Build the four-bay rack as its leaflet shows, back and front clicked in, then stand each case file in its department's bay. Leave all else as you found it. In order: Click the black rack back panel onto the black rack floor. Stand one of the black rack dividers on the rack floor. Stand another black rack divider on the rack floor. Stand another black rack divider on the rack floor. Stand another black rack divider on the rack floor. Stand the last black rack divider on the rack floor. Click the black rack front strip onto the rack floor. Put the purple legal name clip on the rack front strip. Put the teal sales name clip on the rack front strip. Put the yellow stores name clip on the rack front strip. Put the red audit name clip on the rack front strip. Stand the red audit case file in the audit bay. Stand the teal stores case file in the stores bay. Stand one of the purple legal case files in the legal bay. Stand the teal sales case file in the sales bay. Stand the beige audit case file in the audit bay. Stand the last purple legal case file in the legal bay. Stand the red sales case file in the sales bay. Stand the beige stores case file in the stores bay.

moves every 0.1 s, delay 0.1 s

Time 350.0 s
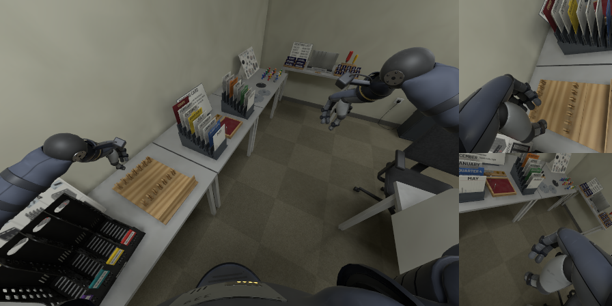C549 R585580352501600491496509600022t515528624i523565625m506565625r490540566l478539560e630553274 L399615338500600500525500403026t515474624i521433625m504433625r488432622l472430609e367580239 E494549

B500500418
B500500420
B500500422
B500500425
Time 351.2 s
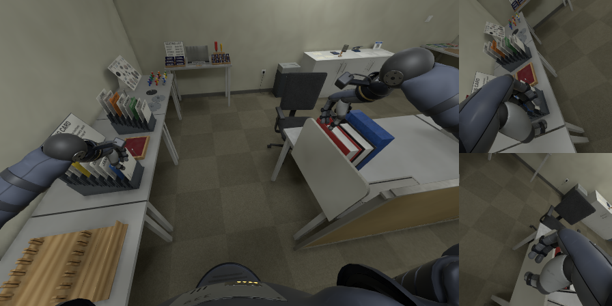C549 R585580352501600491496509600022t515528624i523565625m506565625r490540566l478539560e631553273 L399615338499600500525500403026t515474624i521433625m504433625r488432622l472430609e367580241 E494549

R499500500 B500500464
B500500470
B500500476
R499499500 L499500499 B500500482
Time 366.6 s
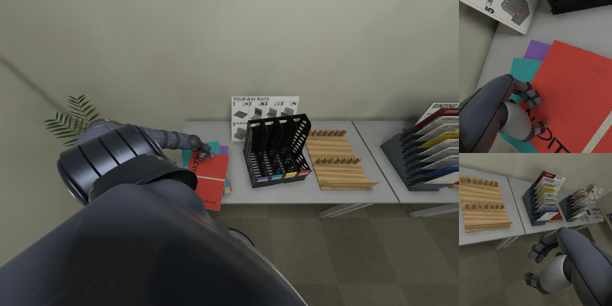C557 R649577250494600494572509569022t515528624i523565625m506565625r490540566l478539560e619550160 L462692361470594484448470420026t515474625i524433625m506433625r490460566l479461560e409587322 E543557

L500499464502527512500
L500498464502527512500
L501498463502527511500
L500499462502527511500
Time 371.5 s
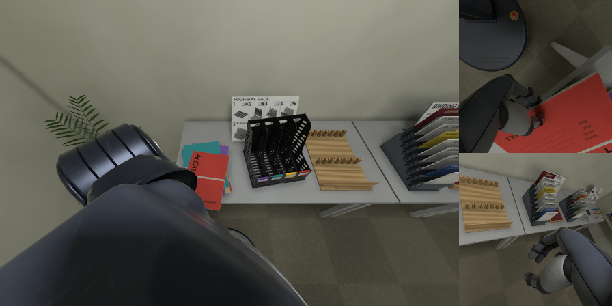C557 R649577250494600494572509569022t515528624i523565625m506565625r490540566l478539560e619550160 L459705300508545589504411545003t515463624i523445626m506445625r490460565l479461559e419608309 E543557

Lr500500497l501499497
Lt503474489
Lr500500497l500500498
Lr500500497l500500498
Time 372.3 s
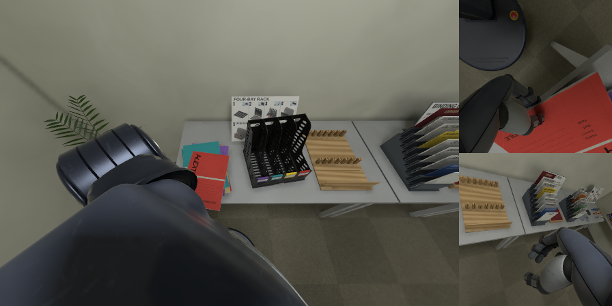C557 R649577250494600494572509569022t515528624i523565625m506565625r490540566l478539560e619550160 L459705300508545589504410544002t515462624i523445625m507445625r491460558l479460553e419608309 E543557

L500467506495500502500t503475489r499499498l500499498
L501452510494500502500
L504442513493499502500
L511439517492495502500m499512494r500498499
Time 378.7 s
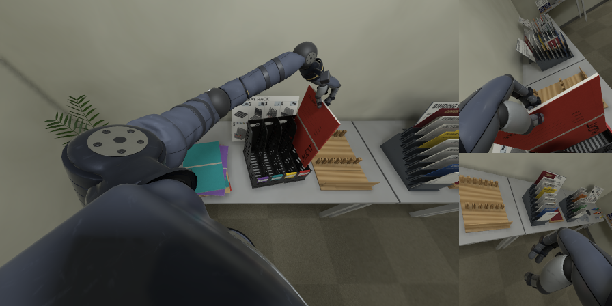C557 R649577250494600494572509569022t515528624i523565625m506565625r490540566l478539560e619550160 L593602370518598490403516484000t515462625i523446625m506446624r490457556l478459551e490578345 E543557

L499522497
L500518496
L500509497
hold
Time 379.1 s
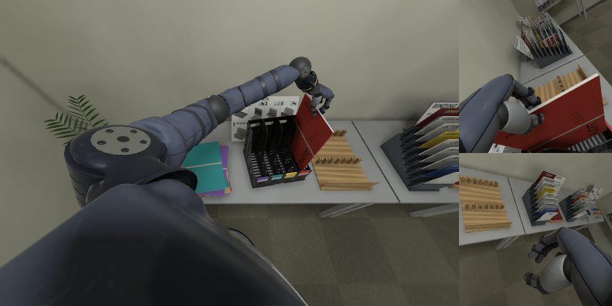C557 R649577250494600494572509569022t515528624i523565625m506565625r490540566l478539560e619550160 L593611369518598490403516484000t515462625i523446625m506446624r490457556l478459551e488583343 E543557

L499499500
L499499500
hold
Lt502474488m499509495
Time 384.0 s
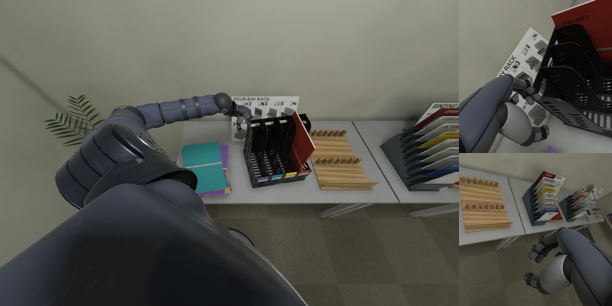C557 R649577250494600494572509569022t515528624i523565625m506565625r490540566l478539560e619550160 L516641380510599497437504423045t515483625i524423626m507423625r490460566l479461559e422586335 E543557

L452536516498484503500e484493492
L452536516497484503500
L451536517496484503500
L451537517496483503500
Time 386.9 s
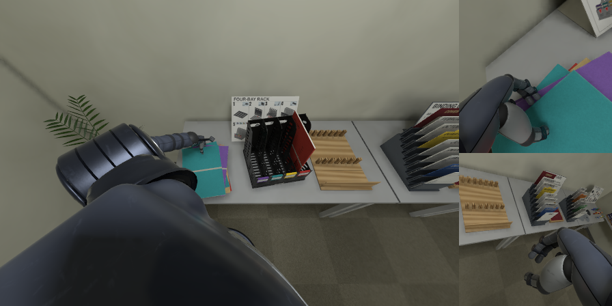C557 R649577250494600494572509569022t515528624i523565625m506565625r490540566l478539560e619550160 L458703386504599487501487401046t515483625i524421626m507423625r490460566l479461559e418602316 E543557

L501494475t500495500i499501500m500504501
L501485485499503501500m500510501
L502478491499506503500t500495500i500499500m500499500
L503483484498513506500t500495500
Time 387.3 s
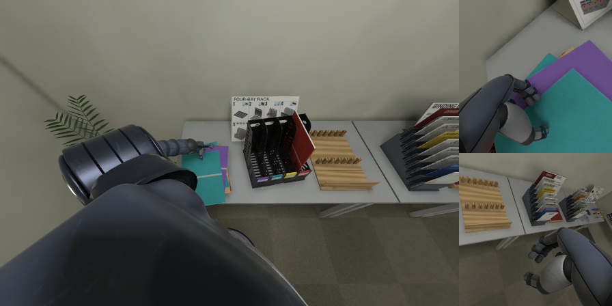C557 R649577250494600494572509569022t515528624i523565625m506565625r490540566l478539560e619550160 L459699375503599487499487401040t515480625i523423626m507427626r490460566l479461559e411599313 E543557

L505492473497520510500t500496500
L506497466497524512500t500500499i500501500m500502500
L506498462497526513500t501494498i500505499m499508499r500500499l500500499
L506498461497527513500t500498500i500504500m500503500r499500500l501500500
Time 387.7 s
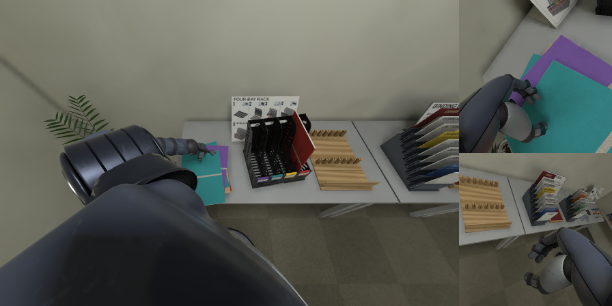C557 R649577250494600494572509569022t515528624i523565625m506565625r490540566l478539560e619550160 L460694364486598485475482405038t515476624i524422626m507423625r490460566l479461559e407592315 E543557

L506497461497527514500i500506500m500505500
L506497461497527514500i500505500m500504500l500500501
L507498461497527513500i500506500
L506499460497527513500t500493498i500504499m500503499r501500499l500500499
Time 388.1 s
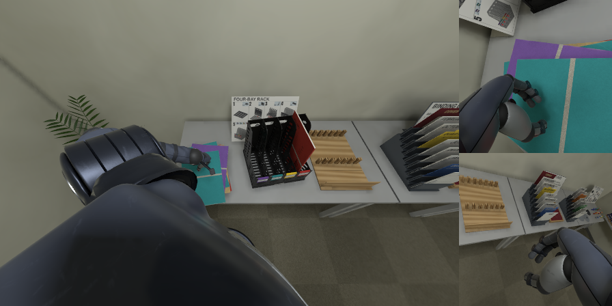C557 R649577250494600494572509569022t515528624i523565625m506565625r490540566l478539560e619550160 L461693347461592493444470423029t515474624i524429626m506430625r489460566l479461559e406589317 E543557

L506498459497526514500t501483496i499508498m500506498r501500497l501500497
L506498460497526514500t500501500i500501500m500500501r501500500l501500500
L505498460497527514500m500499501r500500501
L505498459497527513500
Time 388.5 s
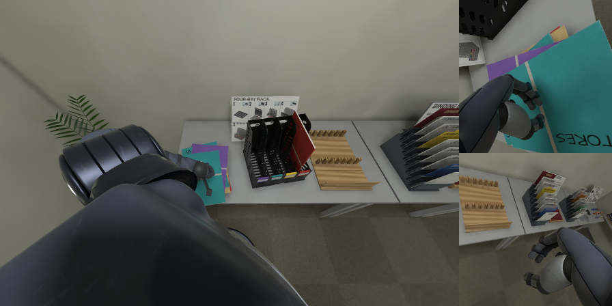C557 R649577250494600494572509569022t515528624i523565625m506565625r490540566l478539560e619550160 L463692330443582509426454451013t516463622i523436624m506435624r490460564l479461558e408592316 E543557

L504499459497527513500l500500501
L504499459497527514500
L504498459497526514500
L504498459497526514500
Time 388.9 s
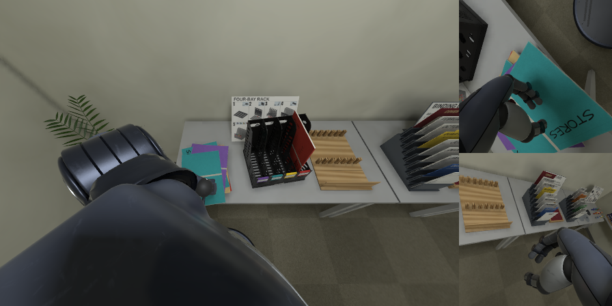C557 R649577250494600494572509569022t515528624i523565625m506565625r490540566l478539560e619550160 L465691313436570532424437486025t515473624i524433625m506433625r490460566l479461560e412599313 E543557

L504499460497527514500e516520490
L503500462497526513500e517519490
L502502467498524512500
L501507477498520511500
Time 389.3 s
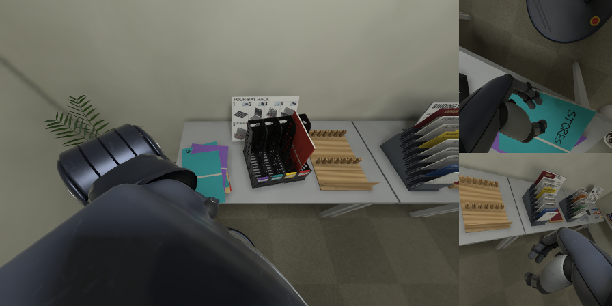C557 R649577250494600494572509569022t515528624i523565625m506565625r490540566l478539560e619550160 L466690297440558555439422517025t515473624i524433625m506433625r490460566l479461560e418608308 E543557

L501512487498516509500
L501517494498514507500
L501520498498514507500
L500522501499514507500
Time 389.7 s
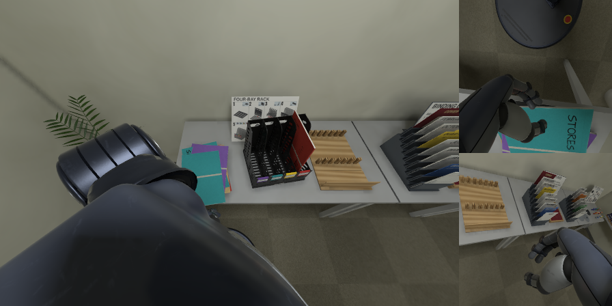C557 R649577250494600494572509569022t515528624i523565625m506565625r490540566l478539560e619550160 L467695290450552569458415533025t515473624i524433625m506433625r490460566l479461560e424614305 E543557

L501522502499513506500
L500521501498512506500
L500518502498511505500
L500510501499507503500
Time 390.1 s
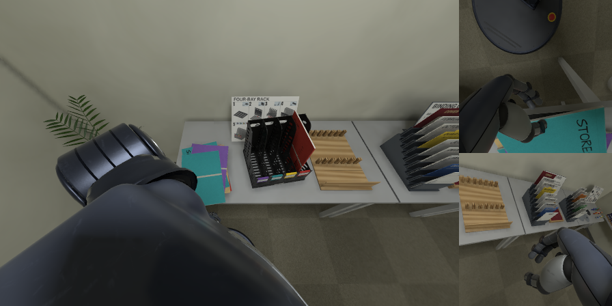C557 R649577250494600494572509569022t515528624i523565625m506565625r490540566l478539560e619550160 L468704291459548578475412541025t515473624i524433625m506433625r490460566l479461560e429617303 E543557

hold
L500500500
hold
L500500501
L498500507
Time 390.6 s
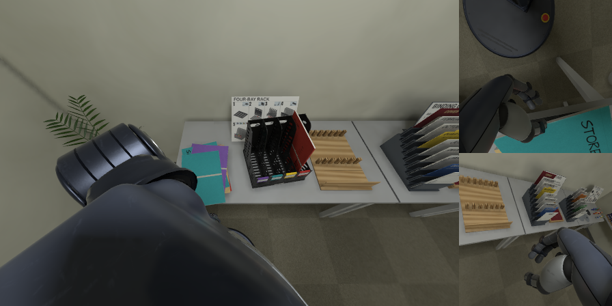C557 R649577250494600494572509569022t515528624i523565625m506565625r490540566l478539560e619550160 L468707291463548580480412543025t515473624i524433625m506433625r490460566l479461560e431618303 E543557

L497500513
L496501517
L497501517
L496500516
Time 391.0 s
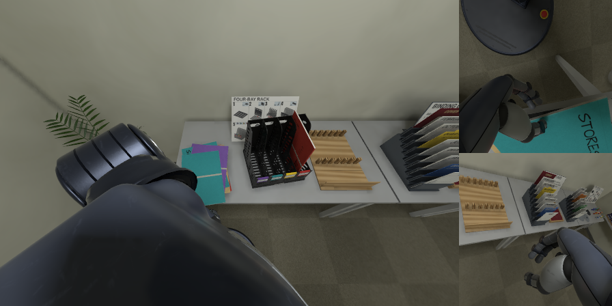C557 R649577250494600494572509569022t515528624i523565625m506565625r490540566l478539560e619550160 L467707297463548580479412543025t515473624i524433625m506433625r490460566l479461560e430616305 E543557

L497500514t500496500i500504500m500504500
L498500509t500495500i500505500m500505500
Li500505500m500505500
Lt500496500i500505500m500505500
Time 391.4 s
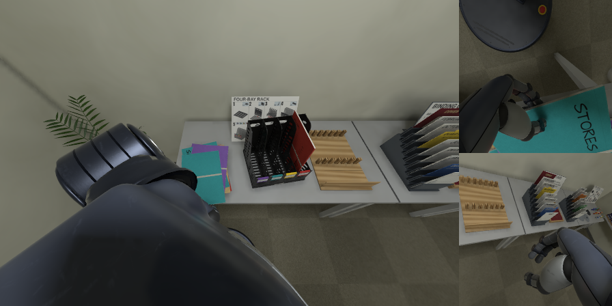C557 R649577250494600494572509569022t515528624i523565625m506565625r490540566l478539560e619550160 L466707302463548579480412543018t515470624i524437625m506437625r490460566l479461560e429614308 E543557

Lt500497500i500505500m500505500
Lt500497500i500505500m500505500
Lt500496500i500505500m500505500
Lt500496500i500505500m500505500
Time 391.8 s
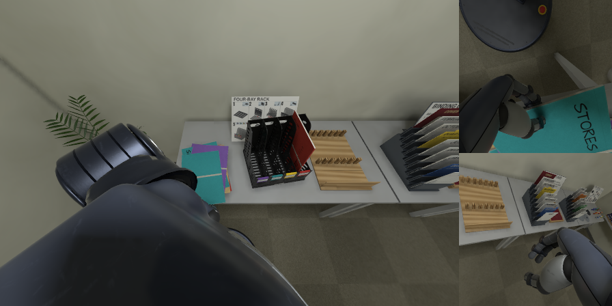C557 R649577250494600494572509569022t515528624i523565625m506565625r490540566l478539560e619550160 L466707302463548580480412543009t515466624i524443625m506442625r490460566l479461560e429614309 E543557

Lt500498500i500506500m500505500
Lt500499500i500502500m500501500
Lt501490497i498505498m500504498r500500499l500500499
Lt502480492i497509495m499508495r500500497l500500497
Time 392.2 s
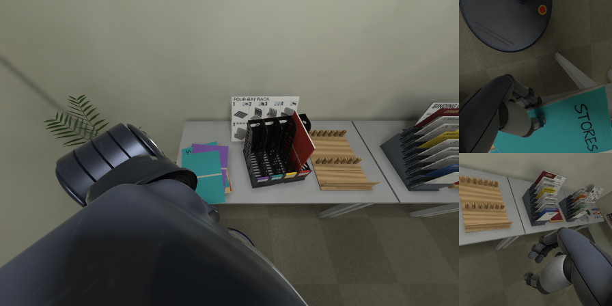C557 R649577250494600494572509569022t515528624i523565625m506565625r490540566l478539560e619550160 L466707302463548580480412543006t515466625i525445626m506445626r490460566l479461560e429614308 E543557

Lt503474489i497513494m499512493l501500497
Lr500500497
Li497513495r500500497l501499497
Lm498512494
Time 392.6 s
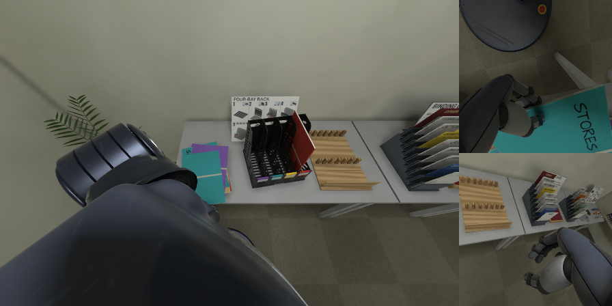C557 R649577250494600494572509569022t515528624i523565625m506565625r490540566l478539560e619550160 L466707302463548580480412543002t516463624i524446625m507446625r490460563l479461557e429614308 E543557

Lr500500497
Lr500500497l500500498
hold
L500498500499500500500r500499497l500500498
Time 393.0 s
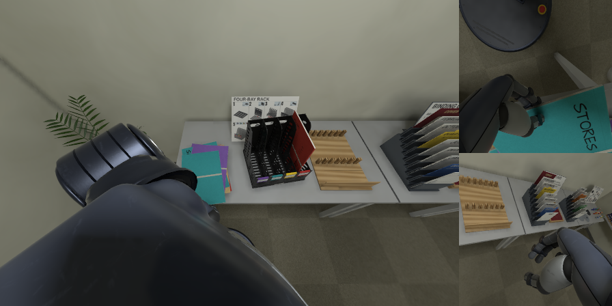C557 R649577250494600494572509569022t515528624i523565625m506565625r490540566l478539560e619550160 L466707302463548580480412543002t515463624i523446625m505446625r490460559l479460554e429614308 E543557

L500486502497501500500
L500470505496501501500
L499455507494501502500t503477490r499499499l500499499
L500444510492501503500
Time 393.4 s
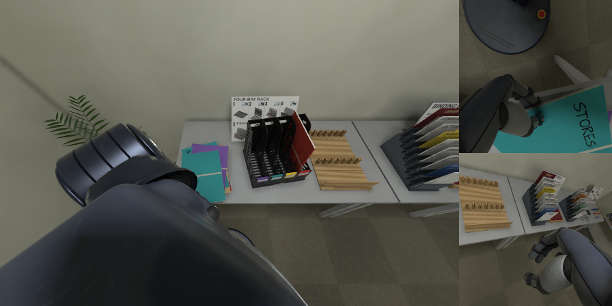C557 R649577250494600494572509569022t515528624i523565625m506565625r490540566l478539560e619550160 L466698303463551578481414547001t515463624i523446625m505446625r491459557l479460552e426611312 E543557

L504439515491498503500e489470530
L510439520491494502500r500499499l500499499
L520444528490489501500
L529450534490483500500
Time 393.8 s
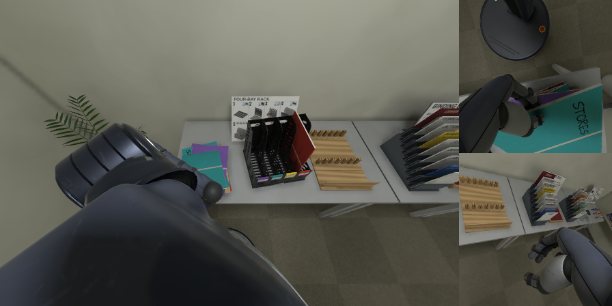C557 R649577250494600494572509569022t515528624i523565625m506565625r490540566l478539560e619550160 L469672310458560568480421558001t515463624i523447625m505447625r490458556l478459551e421598324 E543557

L534455539491479499500
L536458542490477498500
L532458544489476496500
L524457544489476494500
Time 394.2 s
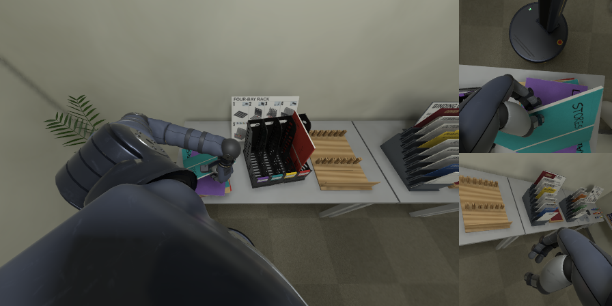C557 R649577250494600494572509569022t515528624i523565625m506565625r490540566l478539560e619550160 L483653326443571541459432561000t514463624i523448625m505447625r490458556l478458551e426591333 E543557

L508457544488476491500
L495458542488476487500
L487458540489477485500t503475490i498509496m501510495r500499500
L486455537489477484500
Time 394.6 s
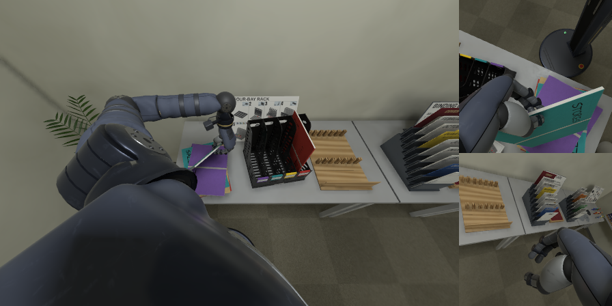C557 R649577250494600494572509569022t515528624i523565625m506565625r490540566l478539560e618550160 L485635343447584506429452551000t514464624i523449625m505447624r490458556l478458551e421579338 E543557

L499449530491479485500
L514444521494481487500
L527444511497484490500
L534445504499486492500t504474489i499507497m498509496
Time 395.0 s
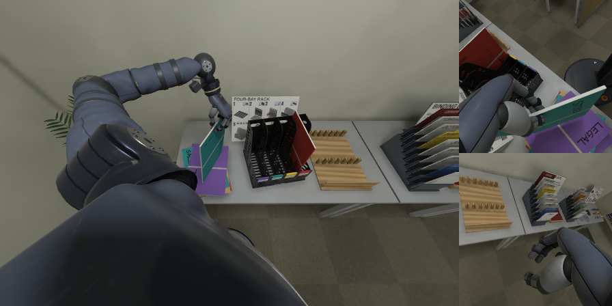C557 R649577250494600494572509569022t515528624i523565625m506565625r490540566l478539560e619550160 L488612354469593482408475530001t514464624i523449624m507448624r490457556l478458551e413564337 E543557

L536446500499487492500
L535447500499488492500
L535447500499488492500
L536446501499487492500
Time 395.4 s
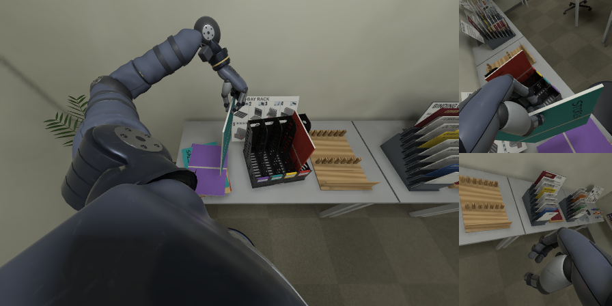C557 R649577250494600494572509569022t515528624i523565625m506565625r490540566l478539560e619550160 L504589354484596476402487512001t514463624i524449625m506447625r490457556l478458551e419566341 E543557

L537447501499487492500
L537447500499488493500
L540449500500488493500
L544454501500489492500
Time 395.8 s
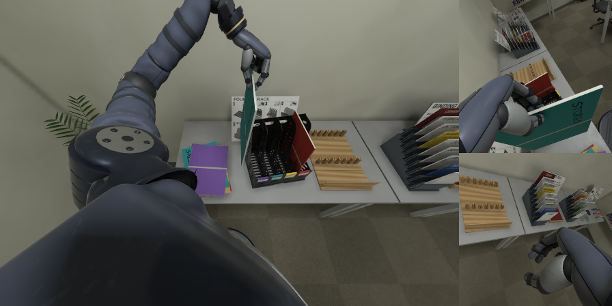C557 R649577250494600494572509569022t515528624i523565625m506565625r490540566l478539560e619550160 L521565355500596473400498493001t514463624i524448625m506447625r490457556l478458551e434567348 E543557

L550463502500491493500
L555473504500493494500i497510496m500510494
L561485505500496495500
L563497506500498496500
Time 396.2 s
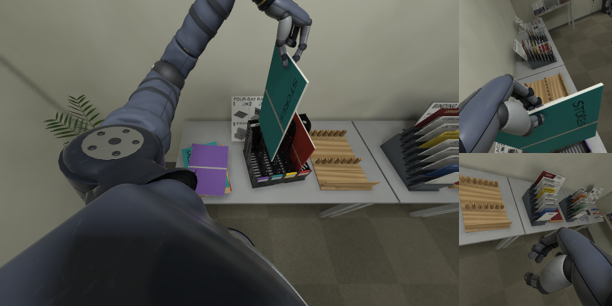C557 R649577250494600494572509569022t515528624i523565625m506565625r490540566l478539560e619550160 L545551356513596474402508481001t515463624i523448625m506447625r490457556l478458551e456563354 E543557

L561505506500500497500
L556509506501501497500
L544510505501501498500
L531507503501501498500
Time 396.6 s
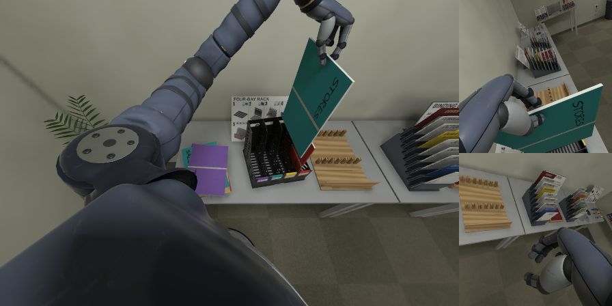C557 R649577250494600494572509569022t515528624i523565625m506565625r490540566l478539560e618550160 L570553358516595473402511481001t515463624i523448625m507447625r490457556l478458551e477561353 E543557

L515504502
hold
hold
hold
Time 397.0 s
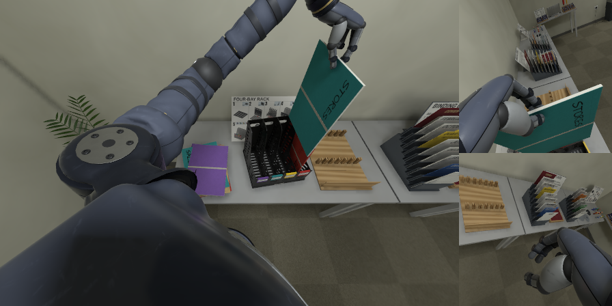C557 R649577250494600494572509569022t515528624i523565625m506565625r490540566l478539560e618550160 L577555359517595474402512482001t515463624i523448625m507447625r490457556l478458551e484560352 E543557

hold
hold
L501501499500499499500
L500503499500497498500e493504501
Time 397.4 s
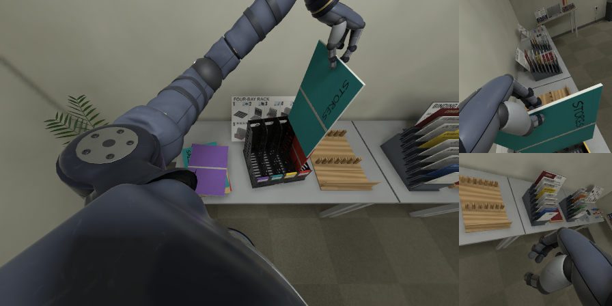C557 R649577250494600494572509569022t515528624i523565625m506565625r490540566l478539560e618550160 L577555359517595474402513482001t515463624i523448625m507447625r490457556l478458551e484561352 E543557

L499508501500497498500e492506501
L499515503e493511499
L499525505e492516498
L499533505e489518498
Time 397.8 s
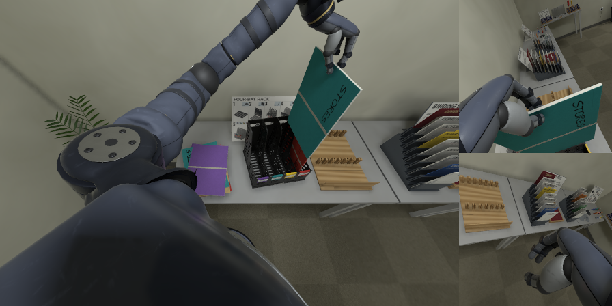C557 R649577250494600494572509569022t515528624i523565625m506565625r490540566l478539560e619550160 L577560360520594474403515479001t515463624i523448625m507447625r490457556l478458551e481564352 E543557

L498538505
L498540504
L497542504
L496540504
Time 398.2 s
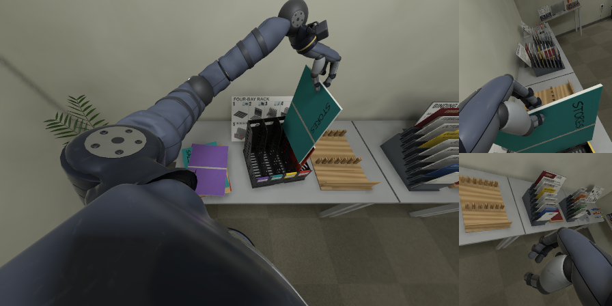C557 R649577250494600494572509569022t515528624i523565625m506565625r490540566l478539560e618550160 L576578362520595474403515479001t515463624i523448625m507447625r490457556l478458551e476572351 E543557

L496531508
L497522511t504475489i498510496m498510495
L497519511
L497521507
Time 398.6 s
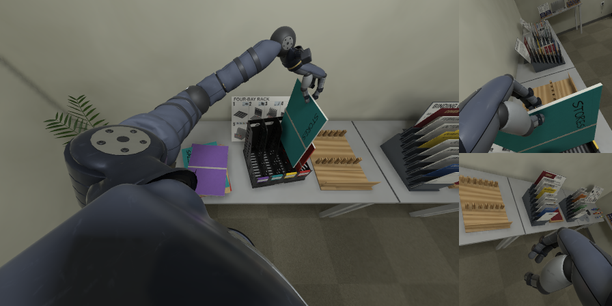C557 R649577250494600494572509569022t515528624i523565625m506565625r490540566l478539560e619550160 L575591366520595474403515479001t515463624i523447625m506447625r490457556l478458551e473579349 E543557

L498524504
L498525501
L498524499
L498523498
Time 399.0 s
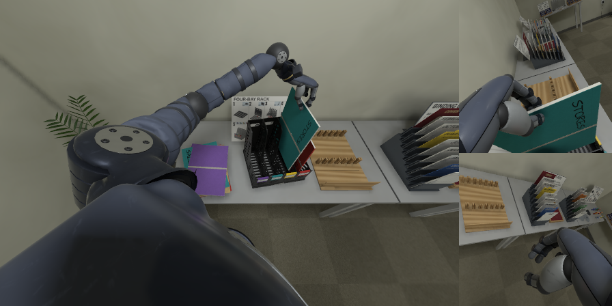C557 R649577250494600494572509569022t515528624i523565625m506565625r490540566l478539560e619550160 L574602367520595474403515479001t515462624i523447625m506447625r490457556l478458551e471583347 E543557

L499520497
L500518496
L500510497
hold
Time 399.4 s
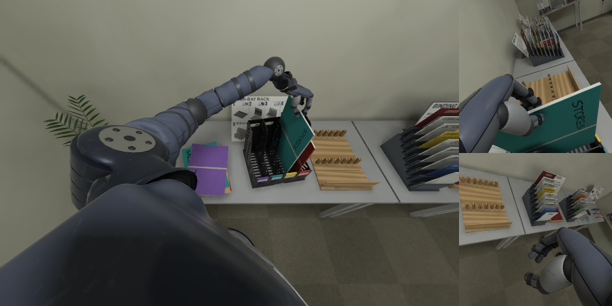C557 R649577250494600494572509569022t515528624i523565625m506565625r490540566l478539560e619550160 L574611366520595474403515479001t515462624i523447625m506447625r490457556l478458551e470588345 E543557

hold
hold
hold
hold
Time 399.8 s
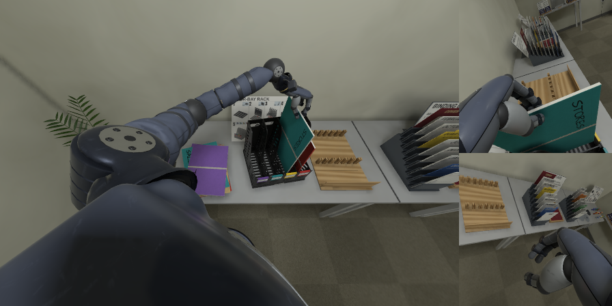C557 R649577250494600494572509569022t515528624i523565625m506565625r490540566l478539560e619550160 L574611366520595474403515479001t515462624i523447625m506447625r490457556l478458551e470588345 E543557

hold
L499498500
hold
hold
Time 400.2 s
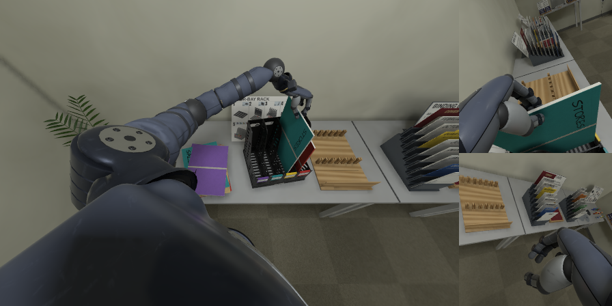C557 R649577250494600494572509569022t515528624i523565625m506565625r490540566l478539560e619550160 L574610366520595474403515479001t515462624i523447625m506447625r490457556l478458551e470588345 E543557

hold
L499510499500500499500
L499522499500501498500
L498528498500501498500
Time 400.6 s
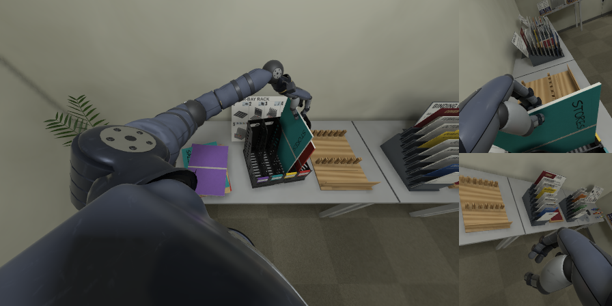C557 R649577250494600494572509569022t515528624i523565625m506565625r490540566l478539560e619550160 L573614366521594474403516479001t515462624i523447625m506447625r490457556l478458551e469589345 E543557

L499527498
L499522498i498511495m500509495
L499516499
L499512499
